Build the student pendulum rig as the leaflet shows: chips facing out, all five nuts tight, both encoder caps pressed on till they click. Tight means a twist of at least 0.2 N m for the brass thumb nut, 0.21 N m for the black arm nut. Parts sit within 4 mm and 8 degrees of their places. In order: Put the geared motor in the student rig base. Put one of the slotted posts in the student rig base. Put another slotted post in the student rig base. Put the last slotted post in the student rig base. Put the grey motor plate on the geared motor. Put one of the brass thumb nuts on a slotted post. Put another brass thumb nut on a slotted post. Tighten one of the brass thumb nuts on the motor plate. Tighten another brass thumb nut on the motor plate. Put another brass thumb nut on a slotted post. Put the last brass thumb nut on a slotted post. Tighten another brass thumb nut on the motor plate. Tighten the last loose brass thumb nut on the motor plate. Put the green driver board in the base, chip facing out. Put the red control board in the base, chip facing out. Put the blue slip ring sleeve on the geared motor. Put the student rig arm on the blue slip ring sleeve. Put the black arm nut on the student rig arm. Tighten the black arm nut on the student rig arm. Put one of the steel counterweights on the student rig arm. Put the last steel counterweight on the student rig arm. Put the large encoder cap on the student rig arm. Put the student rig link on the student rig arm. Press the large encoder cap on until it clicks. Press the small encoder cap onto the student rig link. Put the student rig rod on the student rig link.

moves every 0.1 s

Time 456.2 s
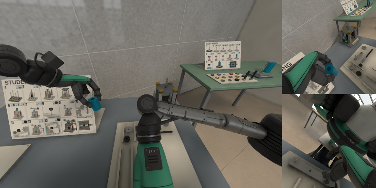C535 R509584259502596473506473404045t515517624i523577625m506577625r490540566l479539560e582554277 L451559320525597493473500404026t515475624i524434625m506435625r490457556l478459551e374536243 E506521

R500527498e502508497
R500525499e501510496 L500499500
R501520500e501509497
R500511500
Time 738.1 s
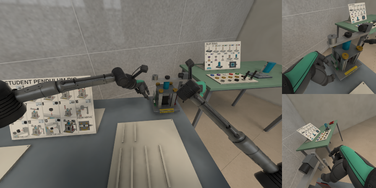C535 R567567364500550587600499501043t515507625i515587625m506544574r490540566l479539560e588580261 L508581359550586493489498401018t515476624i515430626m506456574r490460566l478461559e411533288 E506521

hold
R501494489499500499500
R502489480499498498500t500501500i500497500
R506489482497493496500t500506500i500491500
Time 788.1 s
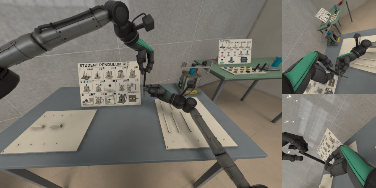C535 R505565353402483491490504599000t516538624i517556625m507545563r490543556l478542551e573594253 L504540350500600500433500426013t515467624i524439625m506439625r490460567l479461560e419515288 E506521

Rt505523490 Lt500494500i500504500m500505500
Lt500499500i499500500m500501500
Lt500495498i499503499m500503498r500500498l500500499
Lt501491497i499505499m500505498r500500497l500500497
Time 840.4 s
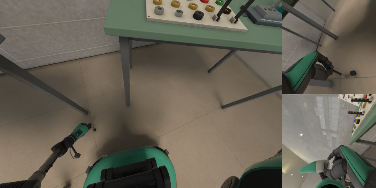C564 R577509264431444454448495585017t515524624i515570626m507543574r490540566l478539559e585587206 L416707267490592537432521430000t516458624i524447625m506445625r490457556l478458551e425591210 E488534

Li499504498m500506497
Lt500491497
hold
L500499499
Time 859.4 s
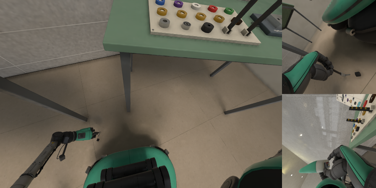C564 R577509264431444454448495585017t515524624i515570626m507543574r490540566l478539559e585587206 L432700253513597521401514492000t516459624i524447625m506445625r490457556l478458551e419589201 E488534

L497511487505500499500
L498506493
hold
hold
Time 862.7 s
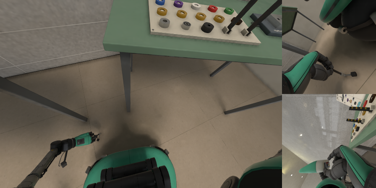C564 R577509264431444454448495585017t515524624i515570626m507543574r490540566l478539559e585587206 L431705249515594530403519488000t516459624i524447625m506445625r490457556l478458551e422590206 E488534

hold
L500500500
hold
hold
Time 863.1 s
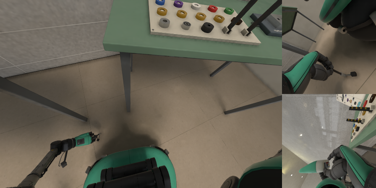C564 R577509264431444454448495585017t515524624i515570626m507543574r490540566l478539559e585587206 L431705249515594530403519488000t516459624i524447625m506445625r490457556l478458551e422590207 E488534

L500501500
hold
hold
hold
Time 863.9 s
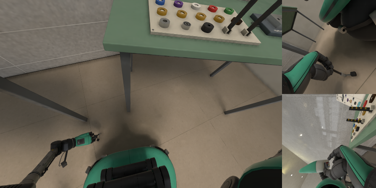C564 R577509264431444454448495585017t515524624i515570626m507543574r490540566l478539559e585587206 L430706249515594530403519488000t516459624i524447625m506445625r490457556l478458551e422590208 E488534

L500500500
hold
hold
hold
L500500500
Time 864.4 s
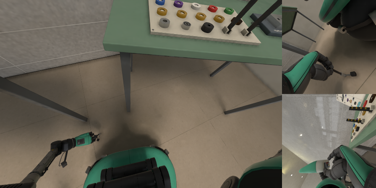C564 R577509264431444454448495585017t515524624i515570626m507543574r490540566l478539559e585587206 L430706249515594530403519488000t516459624i524447625m506445625r490457556l478458551e423590208 E488534

L500501500
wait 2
Lt500493497m500505498
Lt500492497i498504499
Lt500491497m499506498
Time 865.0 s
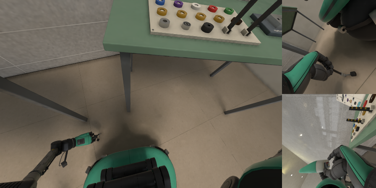C564 R577509264431444454448495585017t515524624i515570626m507543574r490540566l478539559e585587206 L430706249515594530403519488000t516458623i524447625m507445625r490457556l478458551e423590210 E488534

L500499500
L500498500
L500498499t500493498m500505498
L500497499t500495498i499503499m501504498
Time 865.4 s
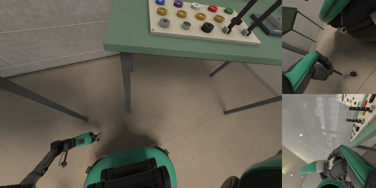C564 R577509264431444454448495585017t515524624i515570626m507543574r490540566l478539559e585587206 L431706249515594530403519488000t516458624i523446625m505446625r490457556l478458551e422590208 E488534

L500498498
L499499498m500504498
hold
hold
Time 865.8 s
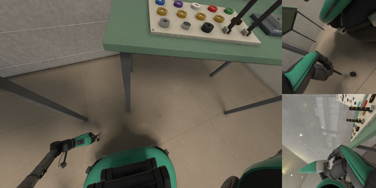C564 R577509264431444454448495585017t515524624i515570626m507543574r490540566l478539559e585587206 L430705248515594530403519488000t516459624i523446625m506446625r490457556l478458551e422590206 E488534

hold
L500500499
L500500498
L500499498
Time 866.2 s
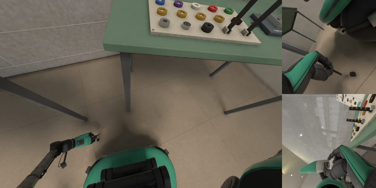C564 R577509264431444454448495585017t515524624i515570626m507543574r490540566l478539559e585587206 L430705248515594530403519488000t516459624i523446625m506446625r490457556l478458551e422590206 E488534

L499499497
hold
L500500498
hold
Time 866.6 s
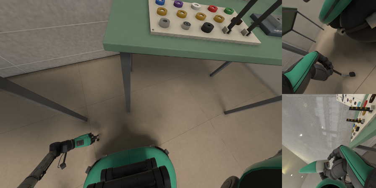C564 R577509264431444454448495585017t515524624i515570626m507543574r490540566l478539559e585587206 L430705247515594530403519488000t516459624i523446625m506446625r490457556l478458551e422590204 E488534

hold
L500499500
hold
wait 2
L501500500
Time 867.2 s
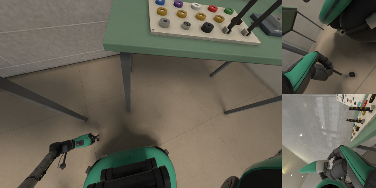C564 R577509264431444454448495585017t515524624i515570626m507543574r490540566l478539559e585587206 L430705247515594530403519488000t516459624i523446625m506446625r490457556l478458551e422590204 E488534

hold
hold
hold
L501499499
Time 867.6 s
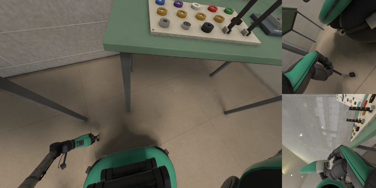C564 R577509264431444454448495585017t515524624i515570626m507543574r490540566l478539559e585587206 L430705247515594530403519488000t516459624i523446625m506446625r490457556l478458551e422590204 E488534

hold
hold
L501500500
hold
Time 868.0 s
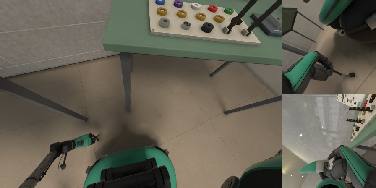C564 R577509264431444454448495585017t515524624i515570626m507543574r490540566l478539559e585587206 L431705246515594530403519488000t516459624i523446625m506446625r490457556l478458551e422590203 E488534

hold
hold
hold
L500499499
hold
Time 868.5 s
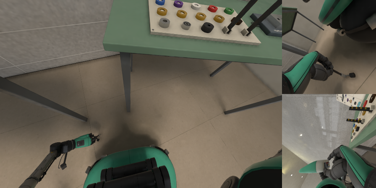C564 R577509264431444454448495585017t515524624i515570626m507543574r490540566l478539559e585587206 L431705246515594530403519488000t516459624i523446625m506446625r490457556l478458551e422590203 E488534

hold
L499499499
hold
L500499499
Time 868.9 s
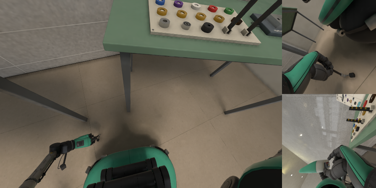C564 R577509264431444454448495585017t515524624i515570626m507543574r490540566l478539559e585587206 L431705246515594530403519488000t516459624i523446625m506446625r490457556l478458551e422590202 E488534

hold
L500499499
hold
L500499499
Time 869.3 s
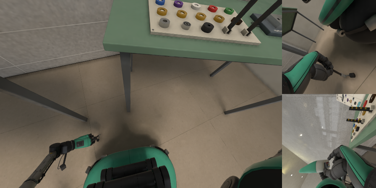C564 R577509264431444454448495585017t515524624i515570626m507543574r490540566l478539559e585587206 L431705246515594530403519488000t516459624i523446625m506446625r490457556l478458551e422590201 E488534

L500499499
L499499499
L499499499
hold
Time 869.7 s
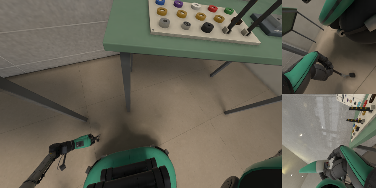C564 R577509264431444454448495585017t515524624i515570626m507543574r490540566l478539559e585587206 L431704245515594530403519488000t516459624i523446625m506446625r490457556l478458551e422590201 E488534

hold
hold
hold
hold
L500499499
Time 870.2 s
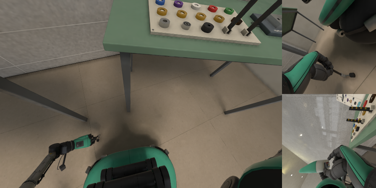C564 R577509264431444454448495585017t515524624i515570626m507543574r490540566l478539559e585587206 L431704245515594530403519488000t516459624i523446625m506446625r490457556l478458551e421590201 E488534

hold
L500499499
hold
L499499499
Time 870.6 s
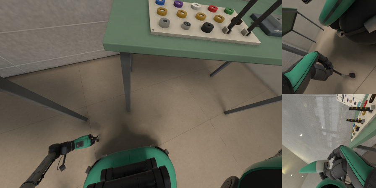C564 R577509264431444454448495585017t515524624i515570626m507543574r490540566l478539559e585587206 L431704245515594530403519488000t516459624i523446625m506446625r490457556l478458551e421590200 E488534

L499499499
L499499499
hold
hold
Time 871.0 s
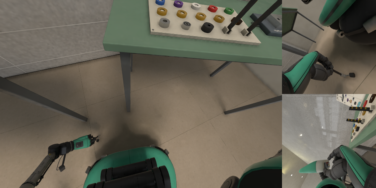C564 R577509264431444454448495585017t515524624i515570626m507543574r490540566l478539559e585587206 L430704245515594530403519488000t516459624i523446625m506446625r490457556l478458551e421590199 E488534

hold
L500499499
hold
L499499499
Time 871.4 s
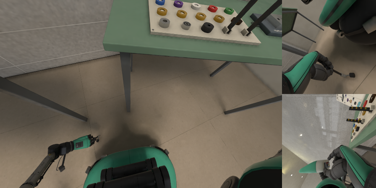C564 R577509264431444454448495585017t515524624i515570626m507543574r490540566l478539559e585587206 L430704244515594530403519488000t516459624i523446625m506446625r490457556l478458551e421590199 E488534

L499499499
L499499498
hold
L499499499
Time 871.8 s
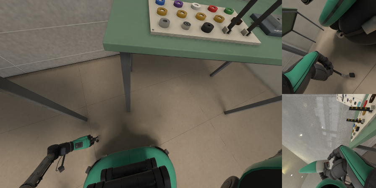C564 R577509264431444454448495585017t515524624i515570626m507543574r490540566l478539559e585587206 L430704244515594530403519488000t516459624i523446625m506446625r490457556l478458551e421590198 E488534

L499499499
L499499498
hold
L499500499
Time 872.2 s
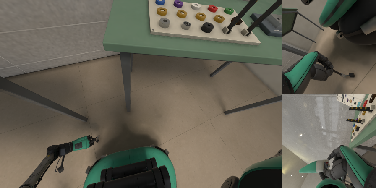C564 R577509264431444454448495585017t515524624i515570626m507543574r490540566l478539559e585587206 L429703243515594530403519488000t516459624i523446625m506446625r490457556l478458551e421590198 E488534

L499500499
hold
hold
hold
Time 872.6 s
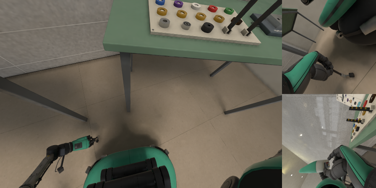C564 R577509264431444454448495585017t515524624i515570626m507543574r490540566l478539559e585587206 L429703243515594530403519488000t516459624i523446625m506446625r490457556l478458551e421589198 E488534

L500499499
hold
L499499498
hold
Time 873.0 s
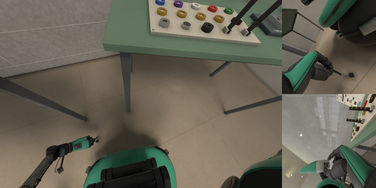C564 R577509264431444454448495585017t515524624i515570626m507543574r490540566l478539559e585587206 L429703242515594530403519488000t516459624i523446625m506446625r490457556l478458551e420589197 E488534

L500500499
L500500499
L500500498
L499500498
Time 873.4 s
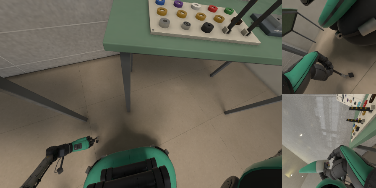C564 R577509264431444454448495585017t515524624i515570626m507543574r490540566l478539559e585587206 L429703242515594530403519488000t516459624i523446625m506446625r490457556l478458551e420589197 E488534

L499500498
hold
L500500498
hold
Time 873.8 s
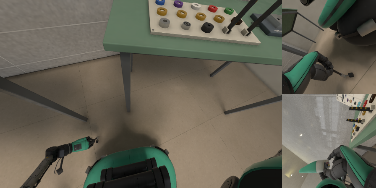C564 R577509264431444454448495585017t515524624i515570626m507543574r490540566l478539559e585587206 L429704241515594530403519488000t516459624i523446625m506446625r490457556l478458551e420589197 E488534

hold
hold
hold
hold
L500499500499500501500
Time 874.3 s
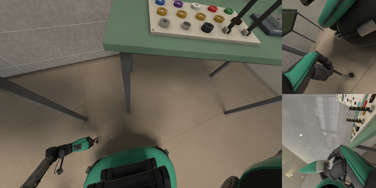C564 R577509264431444454448495585017t515524624i515570626m507543574r490540566l478539559e585587206 L429704241515594530403519488000t516459624i523446625m506446625r490457556l478458551e420589197 E488534

L500499501
L501500502498500500500
L501500503497499500500
L501500503497500501500
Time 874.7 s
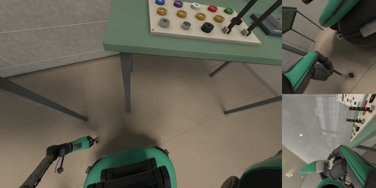C564 R577509264431444454448495585017t515524624i515570626m507543574r490540566l478539559e585587206 L429704242514595527402518487000t516459624i523446625m506446625r490457556l478458551e420589197 E488534

L500500503498500501500
L500500503498500501500
hold
L500499501499500500500
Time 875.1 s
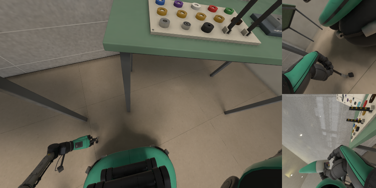C564 R577509264431444454448495585017t515524624i515570626m507543574r490540566l478539559e585587206 L429704243513596524402516487000t516459624i523446625m506446625r490457556l478458551e420589197 E488534

L500499501
hold
hold
hold
L501500501499500500500
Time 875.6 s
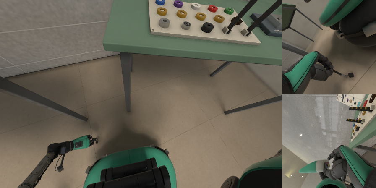C564 R577509264431444454448495585017t515524624i515570626m507543574r490540566l478539559e585587206 L429704243513596524402516487000t516459624i523446625m506446625r490457556l478458551e420589197 E488534

hold
L500500501498500501500
L500500501498500501500
L500500502498500501500
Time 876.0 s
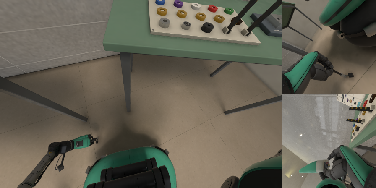C564 R577509264431444454448495585017t515524624i515570626m507543574r490540566l478539559e585587206 L429704243512597521402515486000t516459624i523446625m506446625r490457556l478458551e420589198 E488534

L500500502498500500500
L500500502498500500500
L501500501498500500500
hold
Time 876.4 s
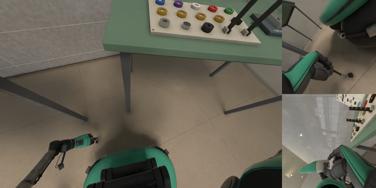C564 R577509264431444454448495585017t515524624i515570626m507543574r490540566l478539559e585587206 L430704244512598518402515486000t516459624i523446625m506446625r490457556l478458551e420589199 E488534

hold
hold
hold
hold
L500500500499500501500
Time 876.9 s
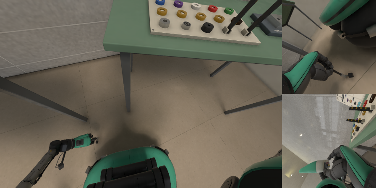C564 R577509264431444454448495585017t515524624i515570626m507543574r490540566l478539559e585587206 L430704244512598518402514486000t516459624i523446625m506446625r490457556l478458551e419589199 E488534

L500499501498500501500
L500499501498500501500
L500499501498500500500
L500499501497500500500
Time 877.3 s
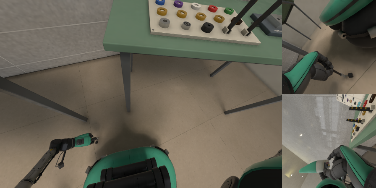C564 R577509264431444454448495585017t515524624i515570626m507543574r490540566l478539559e585587206 L430704244511598515402513485000t516459624i523446625m506446625r490457556l478458551e419589199 E488534

L500499502497500501500
L501499503497500501500
L502499504496500501500
L501499505495500501500
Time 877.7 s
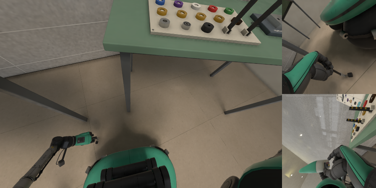C564 R577509264431444454448495585017t515524624i515570626m507543574r490540566l478539559e585587206 L430704246509599509402511485000t516459624i523446625m506446625r490457556l478458551e419589201 E488534

L501499506494500501500
L502499507494500501500
L503499507494500502500
L503499508493500502500
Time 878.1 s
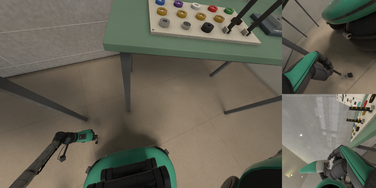C564 R577509264431444454448495585017t515524624i515570626m507543574r490540566l478539559e585587206 L431704248507600500402507484000t516459624i523446625m506446625r490457556l478458551e418589204 E488534

L502500508493500502500
L502500508493500501500
L502499508493500501500
L501499508494500502500
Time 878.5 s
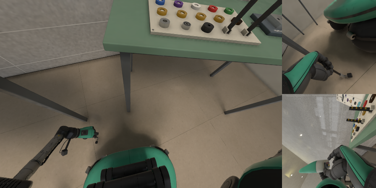C564 R577509264431444454448495585017t515524624i515570626m507543574r490540566l478539559e585587206 L431704251505599490401503483000t516459624i523446625m506446625r490457556l478458551e419589211 E488534

L502500506495500502500
L501500505496500501500
L501499504496500501500
hold
